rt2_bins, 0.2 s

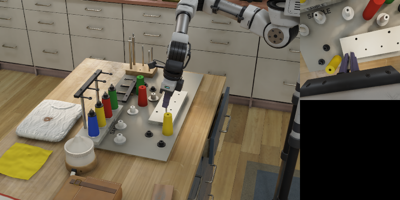R 605 282 91, 18 -1 -98, 3 -100 1, 6. Base. Camera 234 1516 897, 28 -80 -52, -95 -32 -1

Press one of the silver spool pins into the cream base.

0 128 128 128 128 128 128 254 128 128 128
